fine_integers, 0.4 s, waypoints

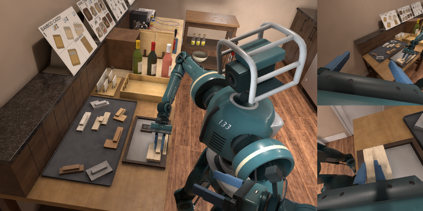R 264 -203 69, 25 66 -70, 94 -35 0, 22. L 288 292 496, 63 -74 -24, -75 -50 -43, 110. Base. Camera 521 579 982, -23 -76 -61, -97 23 8
26445,-20348,6923,-20969,-14594,-8734,2170,28816,29197,49631,18066,-14137,17631,11000,0,0,0

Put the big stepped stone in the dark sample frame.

26503,-20419,6117,-20950,-14646,-8876,34,28795,29209,49630,18061,-14139,17636,11000,-9,0,0
